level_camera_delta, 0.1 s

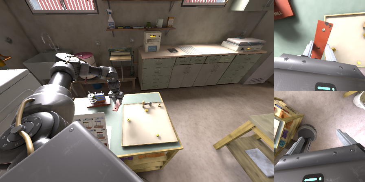R 613 341 -26, 0 100 0, 82 0 -57, 110. L -161 617 538, 2 100 -1, 98 -2 -21, 39. Base. Head 35 41. Camera 1544, 0 66 75, 100 0 0

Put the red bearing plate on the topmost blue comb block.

R501500499 L472486516500519500461 B500500500
